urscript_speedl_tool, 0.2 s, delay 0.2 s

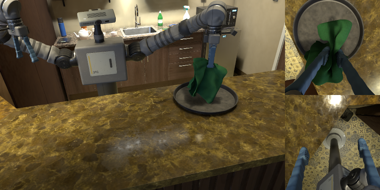R -613 356 1037, 0 100 0, -84 0 55, 124. L 323 431 1011, 0 100 0, -18 0 -98, 11. Camera 645, -3 51 86, 100 5 0

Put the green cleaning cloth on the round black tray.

speedl(in_tool([0.000, 0.000, 0.000, 0.00, 0.00, 0.00]), a=5) # right
rq_move(0) # right
speedl(in_tool([0.000, 0.001, 0.180, 0.00, 0.00, 0.00]), a=5) # left
rq_move(241) # left
